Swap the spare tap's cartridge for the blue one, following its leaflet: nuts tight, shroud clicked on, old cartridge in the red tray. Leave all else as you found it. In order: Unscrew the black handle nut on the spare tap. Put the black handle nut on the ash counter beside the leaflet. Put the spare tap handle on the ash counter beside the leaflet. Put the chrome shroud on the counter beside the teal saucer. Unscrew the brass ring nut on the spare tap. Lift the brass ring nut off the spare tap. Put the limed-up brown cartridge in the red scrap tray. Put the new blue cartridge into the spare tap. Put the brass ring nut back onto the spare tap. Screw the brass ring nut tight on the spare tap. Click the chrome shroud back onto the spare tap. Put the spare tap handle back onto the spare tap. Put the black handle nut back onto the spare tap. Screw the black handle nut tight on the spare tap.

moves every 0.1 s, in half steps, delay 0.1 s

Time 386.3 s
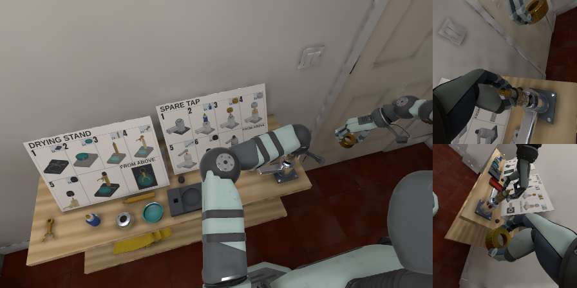C556 R611680375500600500401500516044t513510604i521565605m505566605r492536547e643590316 L562685368500600500466500406017t513475604i520446606m505446604r492464547e497616313

L492480497500508500500
L484468495500516500500
L455486490500512500500
L421512484
L407522483500502500500
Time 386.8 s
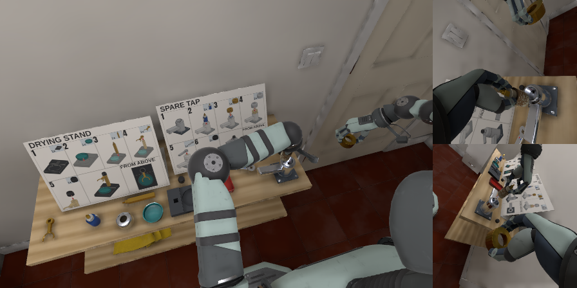C556 R611680375500600500401500516044t513510604i521565605m505566605r492536547e643590316 L553682367500600500459500409017t513475604i520446606m505446604r492464547e486614311

L404526483e415524479
L407526483e418526475
L405526485
L407526483
L407526483500502500500
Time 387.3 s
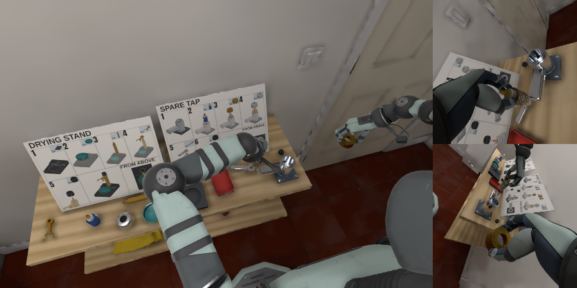C556 R611680375500600500401500516044t513510604i521565605m505566605r492536547e644590316 L527690363500600500458500409017t512475604i520446606m505446604r492464547e463619302

Rt500523496i498490499 L405526485
L404526483e439526455
L407526483
L414528484498504499500
L443536489498510499500
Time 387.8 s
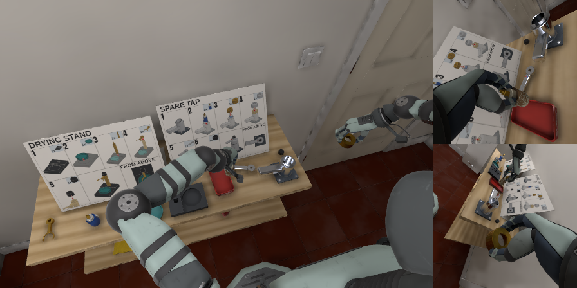C556 R611680375500600500401500516044t512510604i520565606m505567605r492536547e644590316 L502698359500600500456500410017t512475604i520446606m505446604r492464547e447625289

L474538495500514500500
L492524497502510501500
hold
hold
hold
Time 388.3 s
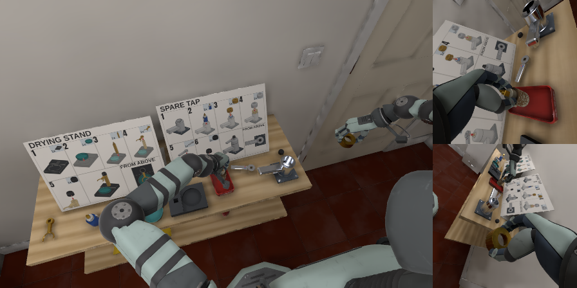C556 R611680375500600500401500516044t512510604i520565606m505567605r492536547e644590316 L498703359500600500450500413017t512475604i520446606m505446604r492464547e445628288

hold
hold
L498508499
L497518498
L495528496
L498532496
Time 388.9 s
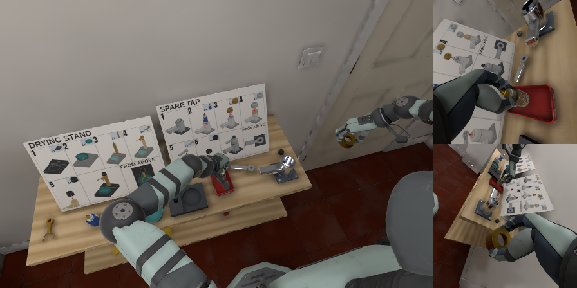C556 R611680375500600500401500516044t512510604i520565606m505567605r492536547e644590316 L498706359500600500451500413017t512475604i520446606m505446604r492464547e445629288

L498526496
L500514497
L500506497
hold
hold
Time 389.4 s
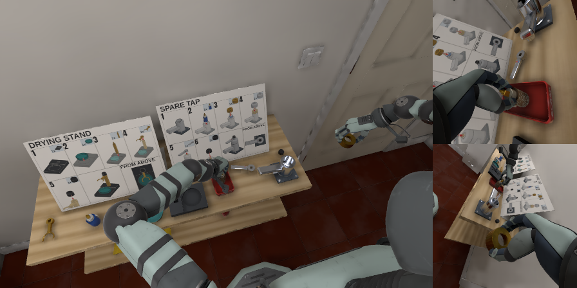C556 R611680375500600500401500516044t512510604i520565606m505567605r492536547e644590316 L498711359500600501451500413017t512475604i520446606m505446604r492464547e445631289

hold
hold
Lt502490497i499506498m500504498
Lt501496499i500502499m500501499
Lt500501500i500499500m500499500
hold
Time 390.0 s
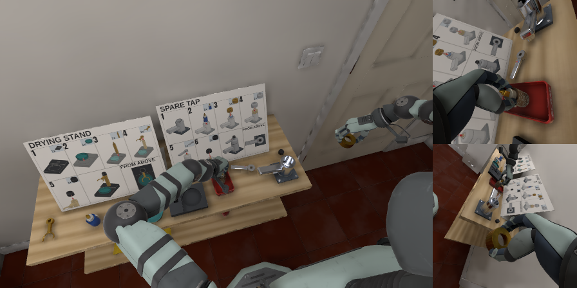C556 R611680375500600500401500516044t512510604i520565606m505567605r492536547e644590316 L498711359500600501451500413019t512477604i520446605m505445604r492464547e445631289

Li500499500m500499500
Lt500501500i500499500m500499500
Rt502523496 Lt500502500i500496500m500496500
Lt501507500i500490500m500491501r500501502
Lt501510500i500487500m500487501r500501504
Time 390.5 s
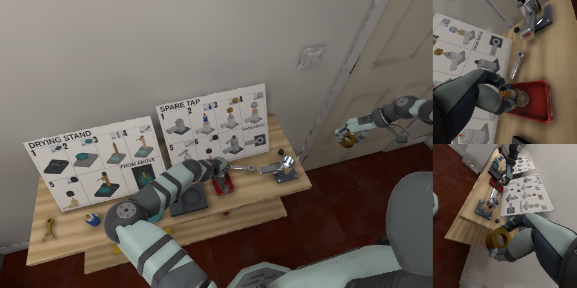C556 R611680375500600500401500516044t512510604i520565606m505567605r492536547e644590316 L498711359500600500451500413026t512480604i520441605m505442604r492465548e446632289

Lt501507500i500492500m500487501r500502505
Li500498500m501490501r500501505
Lm500499501r500501504
Lm500504500r500500503
Li500501500m500505500
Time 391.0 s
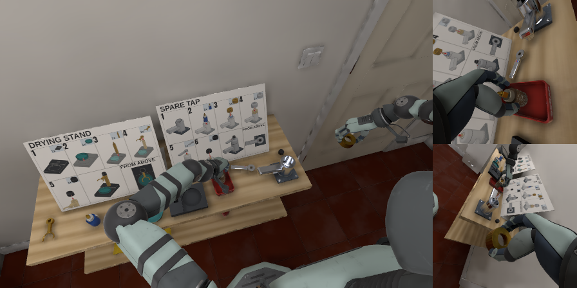C556 R611680375500600500401500516044t512510604i520565606m505567605r492536547e644590316 L498711359500600500451500413042t513487604i520434605m505431605r492467555e446632289

hold
Lm500502500
L498496499m500501500
L498486499
L498472496
L491458493500496500500e491486488
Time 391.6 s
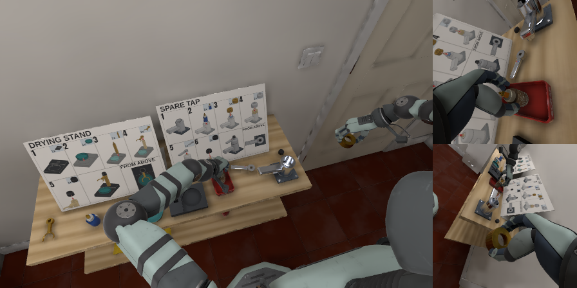C556 R611680375500600500401500516044t512510604i520565606m505567605r492536547e644590316 L498709359500600500450500413040t513487604i520434605m505434605r492466555e445630288

L476452489500492500500t500502501i500498500m500498500
L451466482500482500500
L427484473500472500500
L413496468498466499500
L409498467500466500500
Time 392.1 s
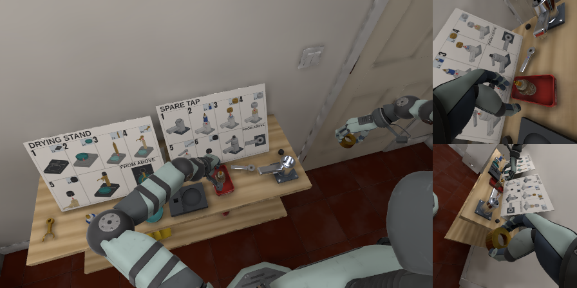C556 R611680375500600500401500516044t512510604i520565606m505567605r492536547e644590316 L485701355500600500466500406044t513489605i520433605m505432605r492466555e438627277

L407500466500466500500
L407498466500464500500e474510442
L410498466500464500500
L412500467500464500500
L409500467499464502500
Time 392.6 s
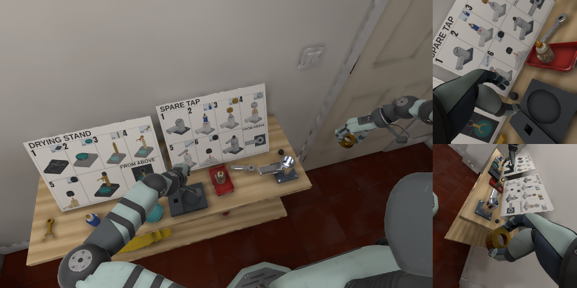C556 R611680375500600500401500516044t512510604i520565606m505567605r492536547e644591316 L460701346500600500499500400044t513489605i520432605m505432605r492466555e431628260

L409498467499466502500
L409498467500466500500
L412500467502464501500
L411498468500464503500
L409498467499466502500
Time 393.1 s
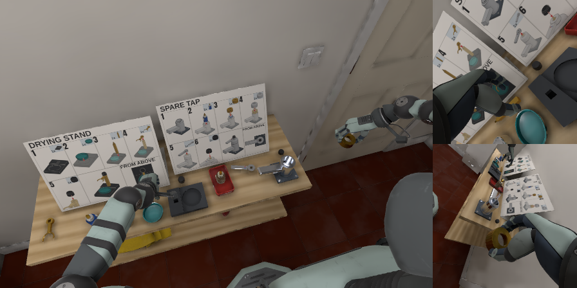C556 R611680375500600500401500516044t512510604i520565606m505567605r492536547e644591316 L435701338500600500533500405044t513489605i520432605m505432605r492466555e429629249

L409498467500466500500
L410498466500464500500
L410498466500464500500
L411498468500464500500
L411498468499464502500e500508500
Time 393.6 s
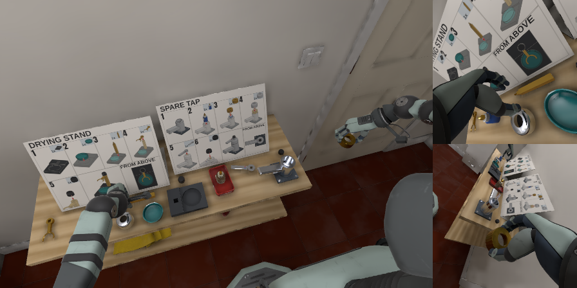C556 R611680375500600500401500516044t512510604i520565606m505567605r492536547e644591316 L409701329501600500562500422044t513489605i520432605m505432605r492466555e428630244

L411498468500464503500
L410500466500464503500
L413498468500466500500
L431496474500474500500
L454498482499478502500
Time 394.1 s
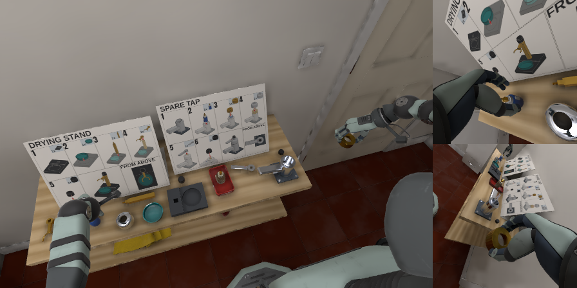C556 R611680375500600500401500516044t512510604i520565606m505567605r492536547e644590316 L384701321501600500584499446044t513489605i520432605m505432605r492466555e428631246

L477498490500468503500
L495496496500454503500
L503496500499436502500
L503498500499424502500
L503498500499420502500
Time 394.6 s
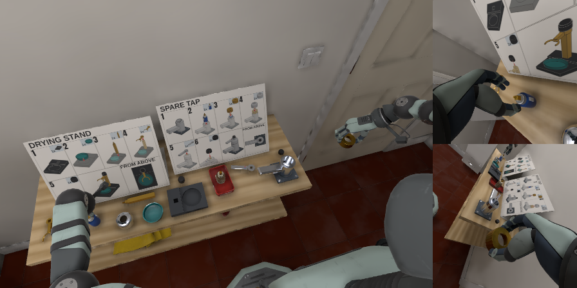C556 R611680375500600500401500516044t512510604i520565606m505567605r492536547e644590316 L380701319500600500599500488044t513489605i520432605m505432605r492466555e431630261

L501498498500422500500
L504498498500440500500
L505498496499462502500
L502498494499470502500
L501498496500476500500
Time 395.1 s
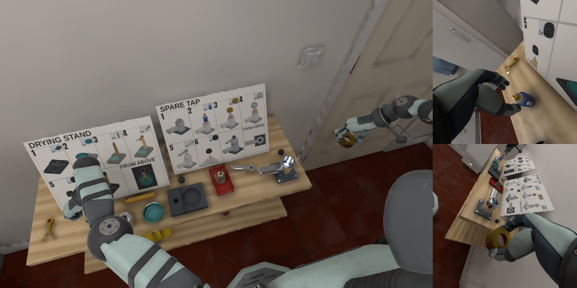C556 R611680375500600500401500516044t512510604i520565606m505567605r492536547e644590316 L380701319500600500591500542044t513489605i520432605m505432605r492466555e443634285

L504496498500486500500
L506496499e521512522
Le502500501
hold
hold
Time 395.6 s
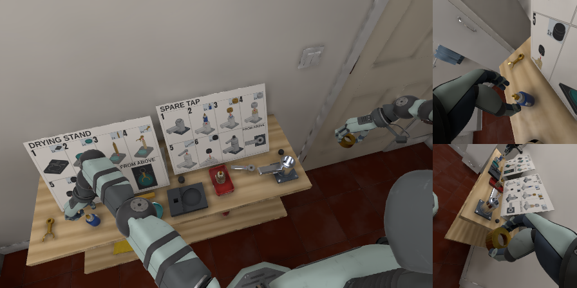C556 R611680375500600500401500516044t512510604i520565606m505567605r492536547e644590316 L380701320500600500587500550044t513489605i520432605m505432605r492466555e449637292

hold
hold
hold
hold
L502510494500496500500
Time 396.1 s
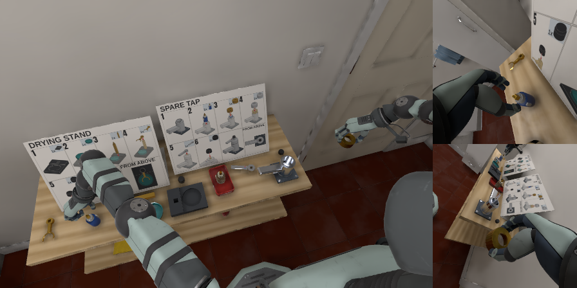C556 R611680375500600500401500516044t512510604i520565606m505567605r492536547e644590316 L380701320500600500587500550044t513489605i520432605m505432605r492466555e449637292

Re500504503 L501524493502494501500
L501536496500492500500
L502542494500490500500
L503538490
L502520491500496500500
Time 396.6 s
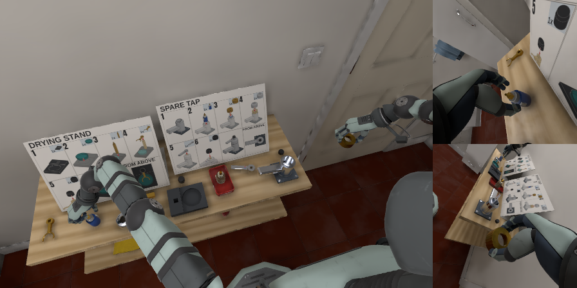C556 R611680375500600500401500516044t512510604i520565606m505567605r492536547e644591316 L379710319500600500583500556044t513489605i520432605m505432605r492466555e452646295

L502510494
L504502495
hold
Lt500498500i500502500m500502500
Lt500494500i500505500m500505500
